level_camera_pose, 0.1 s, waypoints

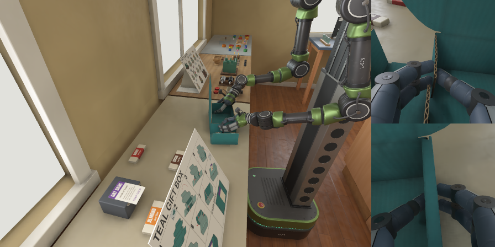R 177 676 1126, -66 75 5, 7 -1 100, 5, tips 0 -10 143, 12 11 145, -12 12 146. L 179 651 910, -92 40 2, 2 -1 100, 0, tips 0 8 144, 12 -5 146, -12 -5 145. Base. Camera 1554, -2 57 82, 100 3 0
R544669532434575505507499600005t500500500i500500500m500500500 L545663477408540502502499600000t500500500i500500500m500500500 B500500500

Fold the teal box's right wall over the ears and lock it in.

R544669532438579505507499600000t500509497i500493498m500494498 L544663477408539502502500600000t500474485i500530481m500522488
